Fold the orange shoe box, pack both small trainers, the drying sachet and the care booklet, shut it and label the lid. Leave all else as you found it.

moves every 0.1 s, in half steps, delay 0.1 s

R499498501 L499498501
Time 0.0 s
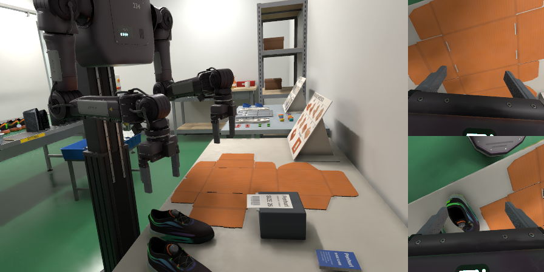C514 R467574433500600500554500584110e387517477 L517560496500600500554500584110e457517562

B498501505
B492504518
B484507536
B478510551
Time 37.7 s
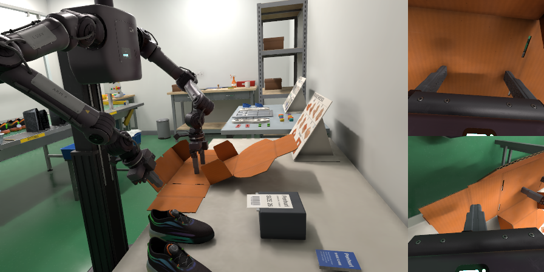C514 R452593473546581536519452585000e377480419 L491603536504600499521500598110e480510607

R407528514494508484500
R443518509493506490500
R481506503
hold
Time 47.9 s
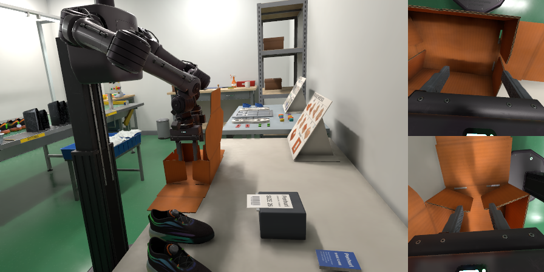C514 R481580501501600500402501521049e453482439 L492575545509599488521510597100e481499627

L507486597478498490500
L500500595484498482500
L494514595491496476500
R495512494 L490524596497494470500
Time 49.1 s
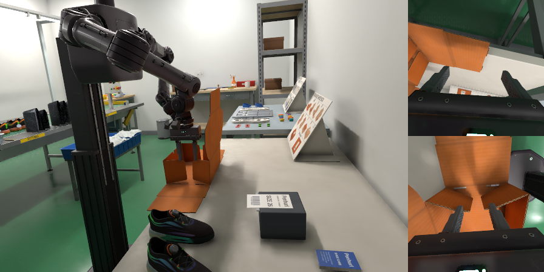C514 R481580501501600500402501521049e452482439 L485589610565573481518510598100e444480666

L455564552513488469500
L469540528507492480500
L487514504
L496504496
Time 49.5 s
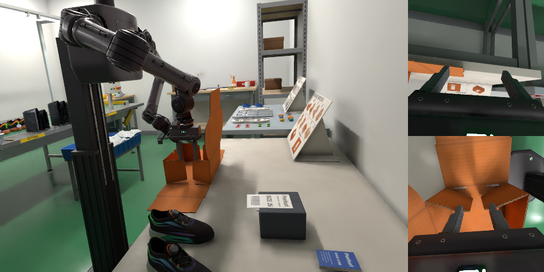C514 R481580501501600500402501521049e452482439 L478599619578561490512500599100e440494661

hold
hold
hold
L499500496
L497500494
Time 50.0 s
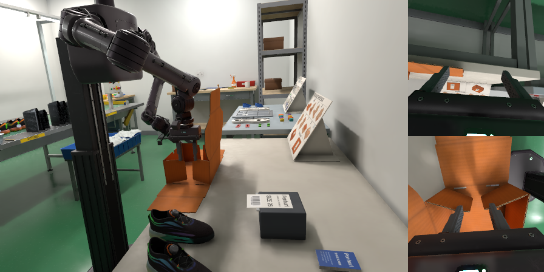C514 R481580501501600500402501521049e452482439 L478600619578562491512501599100e440495661

hold
L497500497
hold
hold
L509540495500498494500
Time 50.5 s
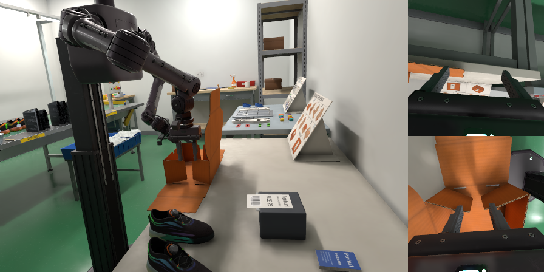C514 R481580501501600500402501521049e452482439 L477600619578562491512501599100e440495660

L522574491499496490500
L542548486
L556500484497500500500
L545450487493506504500
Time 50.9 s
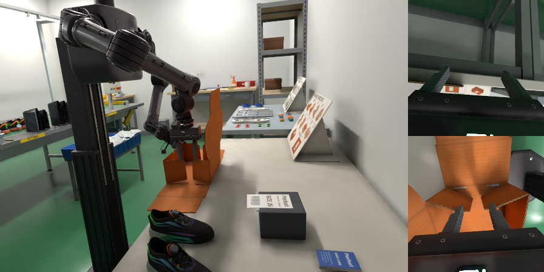C514 R481580501501600500402501521049e452482439 L486609616581558491510502599100e440503655

L516414485488510511500
L501400477485514516500
L495400462483516520500
L490406447483514526500
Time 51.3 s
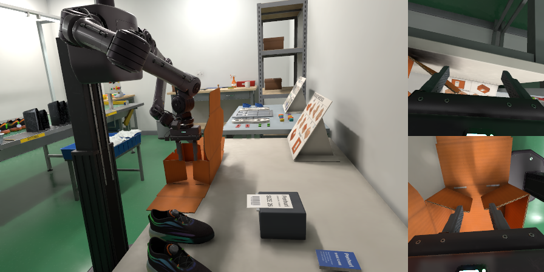C514 R481580501501600500402501521049e452482439 L488590611572565477519513597100e444481666

L485412433486510529500
L480422421487508531500
L477432413490508531500
L476442405493508531500
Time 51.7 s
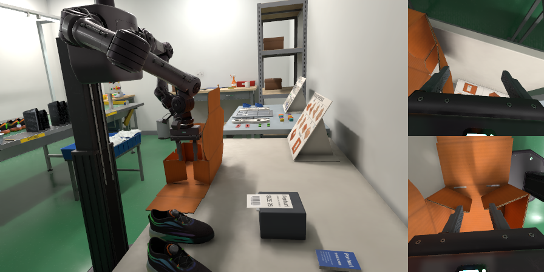C514 R481580501501600500402501521049e452482439 L484573596554577467521526594100e445463669

L475454398496508531500
L474468400500510530500
L473482405504510529500
L477498415509510527500e549580471
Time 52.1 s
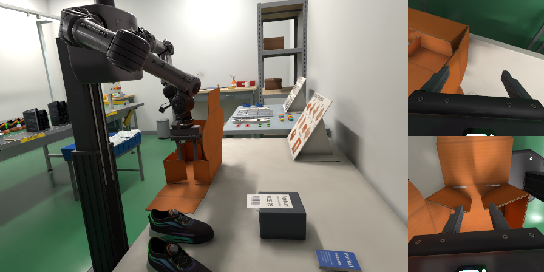C514 R481580501501600500402501521049e453482439 L479566575534587464520531593100e448468668

L481512425510508526500e566590454
L486528434512508525500e567596439
L487542441512508525500e561592431
L488556451512506525500e554578426
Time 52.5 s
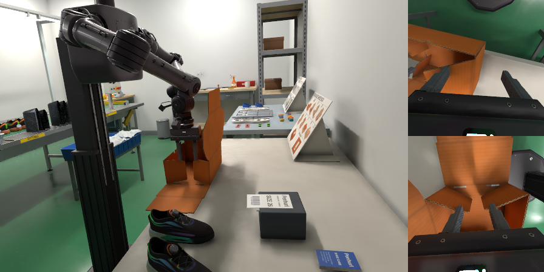C514 R481580501501600500402501521049e452482439 L476572561514594470521527594100e462487656

L490562463514506525500
L493542477512504516500
L493516490
hold
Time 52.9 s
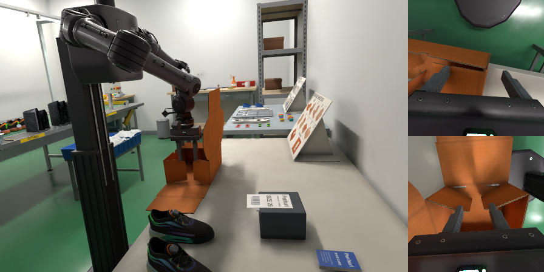C514 R481581501501600500402501521049e453482439 L476580556502597476521523595100e468496646

hold
L497502500
L499502499500500500476
L501512499507502505500
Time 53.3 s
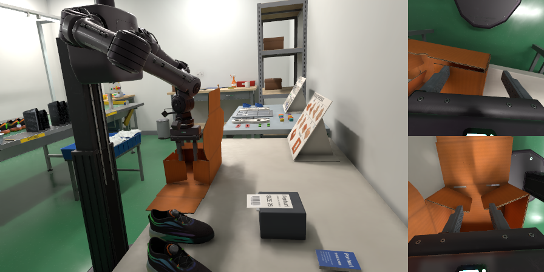C514 R481581501501600500402501521049e453482439 L475581556502597476521523595100e468496646

L507528499518506508460
L509536495522506507460
L505538493521504500460
L501538499519500497460
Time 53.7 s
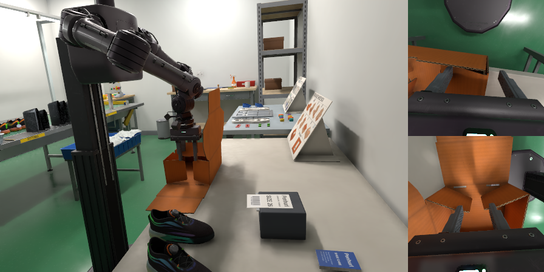C514 R481581501501600500402501521049e453482439 L477588556497599489524511596073e473502635

L501540507516500496471
L499542511511500498500
L499542511509500498460
L500532508506500497460
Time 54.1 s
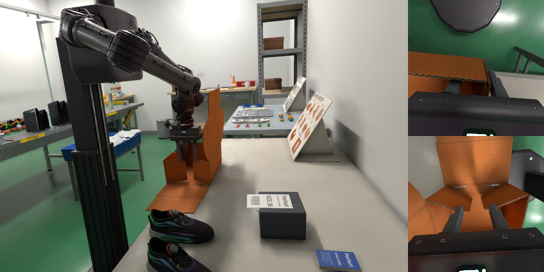C514 R481581501501600500402501521049e453482439 L477597558499600498524502597031e473506630

L500516503503500497469
L500514506
L501512507
L501508507
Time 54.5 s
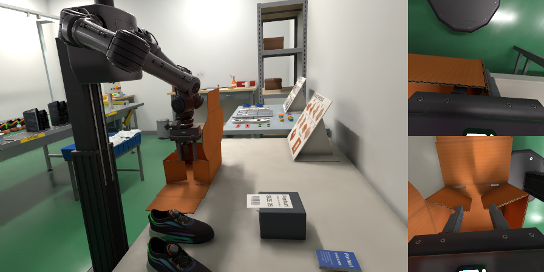C514 R481580501501600500402501521049e453482439 L477597558499600498524502597025e473506631

L501508507
L502506509
L501504510
L501502507
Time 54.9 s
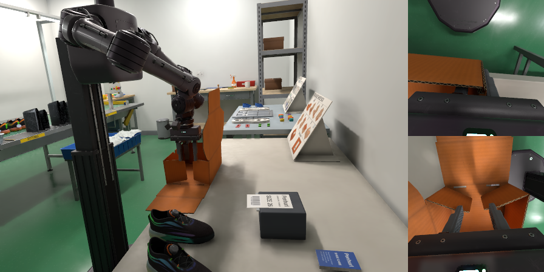C514 R481581501501600500402501521049e453483439 L477597558499600497524503597019e473505632

L500502506
hold
hold
L499508499500500500497
L499514499
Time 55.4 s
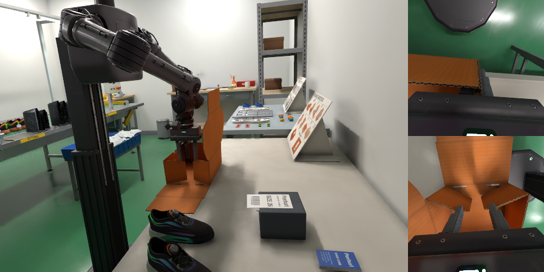C514 R481581501501600500402501521049e453482439 L478597559500600500524500597009e473506631

L499520499
L499524499500500500509
L499528499
L499518499
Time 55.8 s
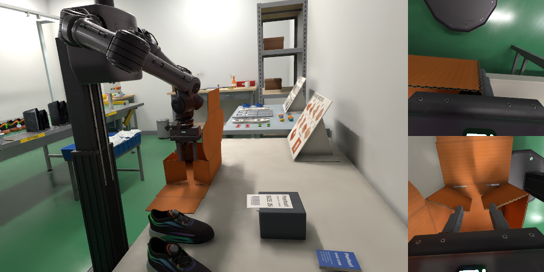C514 R481581501501600500402501521049e453482439 L478599559500600500524500597010e472506631

L497522500
L497526500
hold
hold
